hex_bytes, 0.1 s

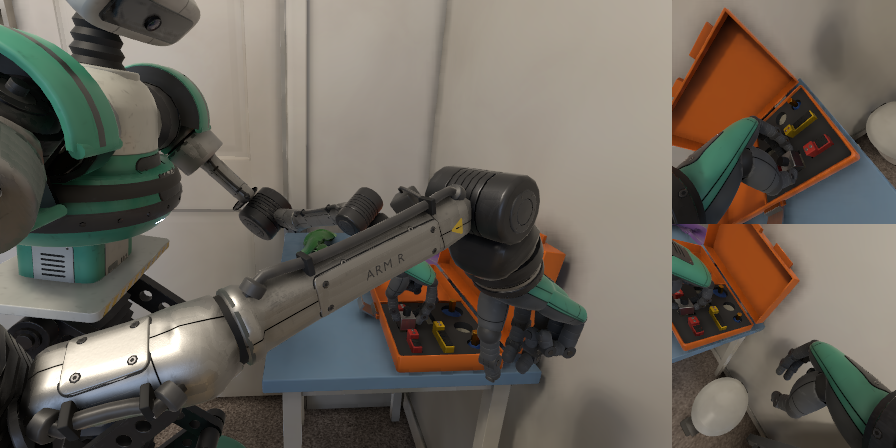R 192 264 337, 0 100 0, 86 0 51, 24, tips 15 27 124, 24 66 125, 7 66 125, -10 41 66, -22 39 60. L 141 360 585, -3 99 14, -99 -2 -10, 23, tips 15 -26 124, 24 -63 126, 6 -64 126, -10 -43 56, -22 -42 51. Base. Camera 1175, 1 31 95, 100 -3 0

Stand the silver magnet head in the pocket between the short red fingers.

800800800800800800C078008008008008008008008008008008008008008008008017F8804800800800EAE800800800800800800800800800800800800800800800800800800
